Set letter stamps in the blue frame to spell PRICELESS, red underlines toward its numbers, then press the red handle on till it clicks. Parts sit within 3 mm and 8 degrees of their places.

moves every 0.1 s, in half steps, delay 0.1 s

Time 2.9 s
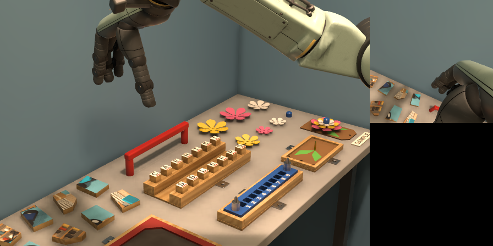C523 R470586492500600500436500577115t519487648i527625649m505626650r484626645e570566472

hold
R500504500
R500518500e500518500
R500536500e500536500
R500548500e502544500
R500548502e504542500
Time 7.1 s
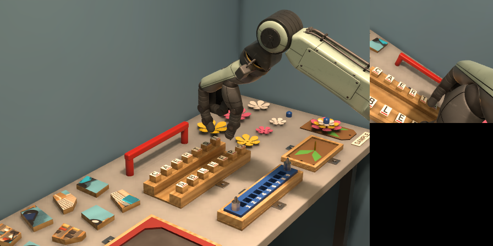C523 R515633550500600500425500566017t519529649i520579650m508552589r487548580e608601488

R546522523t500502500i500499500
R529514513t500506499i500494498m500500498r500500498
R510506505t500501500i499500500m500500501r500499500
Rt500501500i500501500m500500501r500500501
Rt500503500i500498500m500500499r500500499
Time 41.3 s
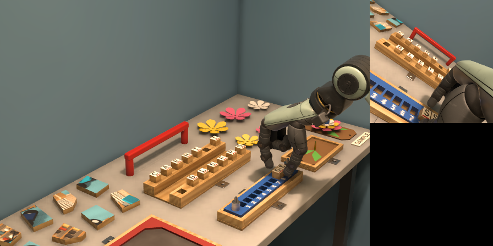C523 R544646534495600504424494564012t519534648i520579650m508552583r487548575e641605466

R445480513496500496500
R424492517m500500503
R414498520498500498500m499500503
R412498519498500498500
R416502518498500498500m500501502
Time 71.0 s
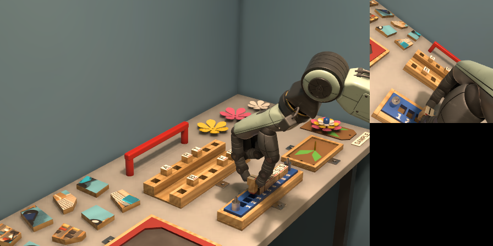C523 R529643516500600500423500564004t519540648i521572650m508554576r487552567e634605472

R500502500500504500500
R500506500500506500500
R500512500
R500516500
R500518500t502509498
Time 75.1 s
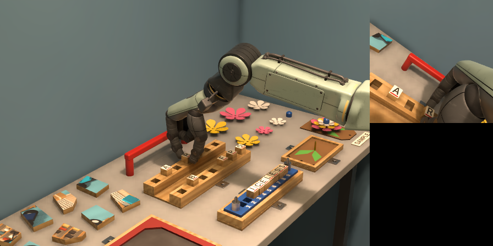C523 R496650553500600500424500565006t519538648i521573650m508552589r487548579e596596494

R500496500t500501500i500498499
R500492500t501504499i501495498m500500498r500500499
R500478500t501509498i501491497m500500496r500500496
R502462498t501509497
R509452487t501510497i501491497m500500496r500500496
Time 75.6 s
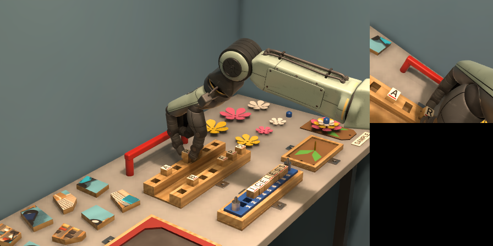C523 R496646553500600500424500565004t519539648i521571650m508552586r487548577e596596494

R519452472i502490497m500500496r500500497
R537466449m500500496r500500497
R553484427m500500496r500501497
R561496415
R563500416m500500496r500501497
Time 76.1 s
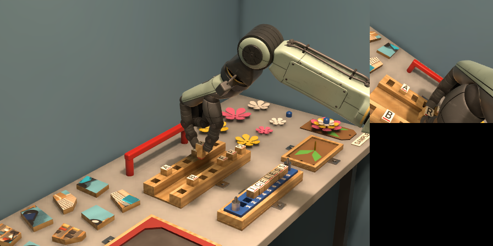C523 R505637540500600501424499565004t519539648i522571650m508553581r487549572e604600487

R563502416
R560504417m500501497r500501497
R556506423
R547506434
R535510451m500501499r500502499
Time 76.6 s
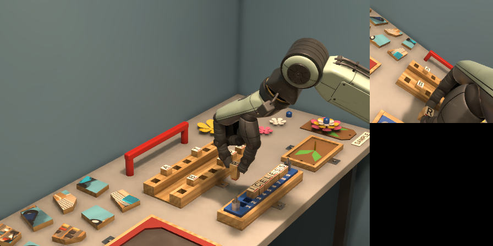C523 R521637518500600501424499565004t519539648i522571650m508554576r487550568e624605476

R525518466
R512524483
R503524494
R500516500
R502506500
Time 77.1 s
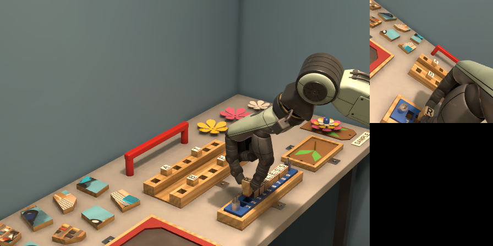C523 R526642511500600500424500565005t519539648i522571650m508554576r487552567e632605473

hold
hold
R500502502500502500500
R498506502500506500500
R498512502
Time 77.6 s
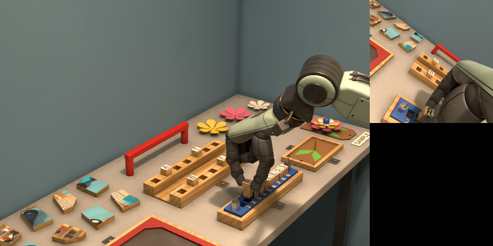C523 R526643512500600500425500566005t519539648i522571650m508554576r487552567e632605473

R500516500
R502518500
R500518498t502507498i501493498
R500518500t500502499i500498499
R500516500t500499500i500501500
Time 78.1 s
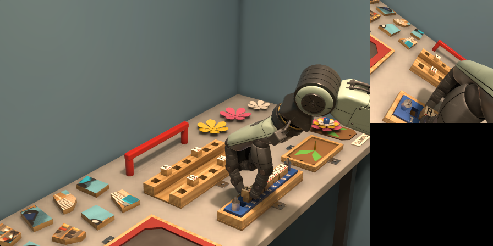C523 R526648512501600500425500567005t520539648i522571650m508554576r487552567e633605472

hold
Rt500499500i500501500
Rt500499500
Rt500497500i500503500
R500500500t500497500i500503500
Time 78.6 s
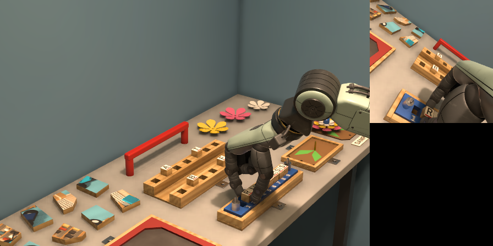C523 R526649512500600500426500567008t519537648i522573650m508554576r487552567e633605472

Ri499504500m500499502r500499502
R500498500i499503500m500499506r500498506
R500486500m500500507
R500474502i499501500m500497506r500499506
R499468514m499499507r500499506
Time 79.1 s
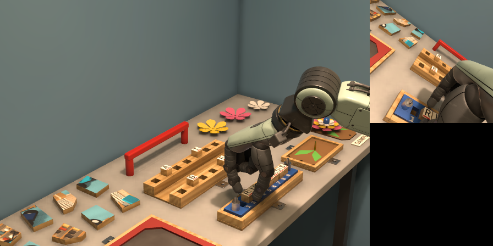C523 R526647512500600500426500567013t519534648i521578650m508554582r487550573e633605472

R497468532m499500506r500499506
R495478556r500499504
R491490575500498500500m500501503
R489498587
R489498591m500500501
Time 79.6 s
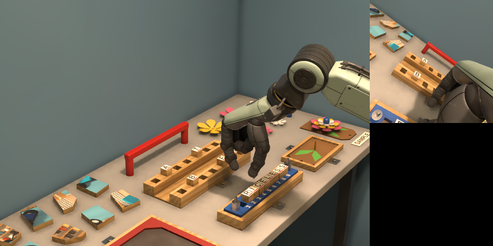C523 R524641526500600500425500566012t519534648i520579650m508553589r487549579e627605475

R491498592502498500500
R491500590
R492504584
R491508573
R493518552500498500500
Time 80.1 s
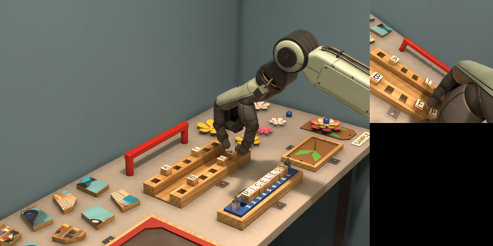C523 R522642550500600500424501565012t519534648i520579650m508553590r487549579e616603484

R497528532
R501532514
R500528504
R500516498
hold
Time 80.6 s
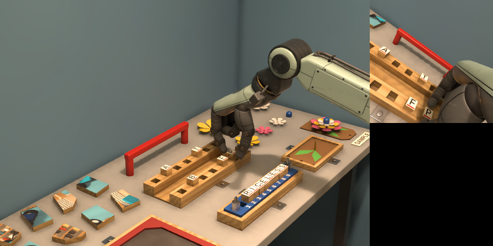C523 R521649556501600499423501564012t519534648i520579650m508553590r487549579e613602488

R500500500
hold
Ri500498500
R500502500t500503501i500495500
R498504502
Rt500504500i501495500
Rt500505500i501495500
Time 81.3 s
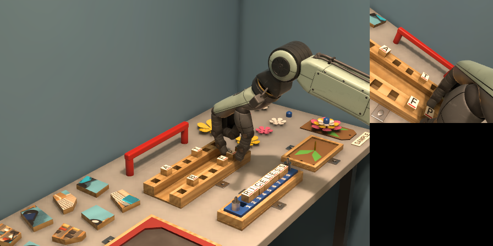C523 R521650556500600500424500564009t519536649i521575650m508553590r487549579e613602488

Rt500505500i501495500
Rt500501499i500498499
R500498500t501505498i501495498m500500499r500500499
R500492500t501509497i501491497m500500496r500500496
R500476500t501511497i501490497
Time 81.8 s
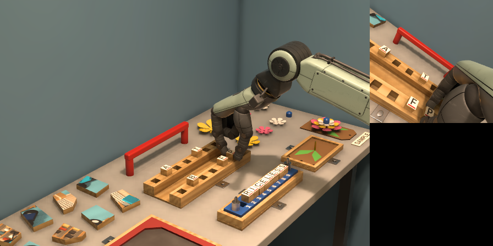C523 R521650556500600500424500564005t519538649i521572650m508553589r487549579e613602488

R500462498m500500496r500500496
R501454486m500500496r500500497
R501452468m500500496r500500497
R502466438m500500496r500501497
R504484414
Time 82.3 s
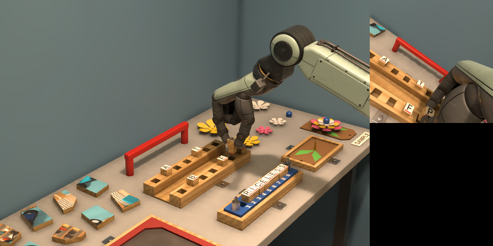C523 R521640553500600500424500564004t519539648i521571650m508553583r487549573e614602487

R506496402m500500496r500501497
R504498400
R504500400m500500497r500501497
R504502402m500501497
R503502412
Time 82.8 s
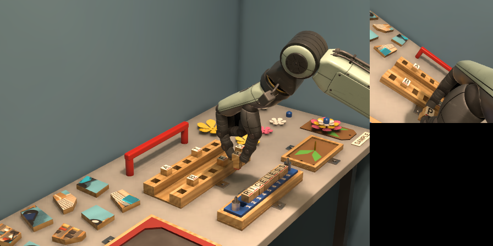C523 R522637527500600501424500565004t519539648i521571650m508553578r487550569e623605477

R503504424r500501499
R504510442
R502518462
R500522482
R501524494
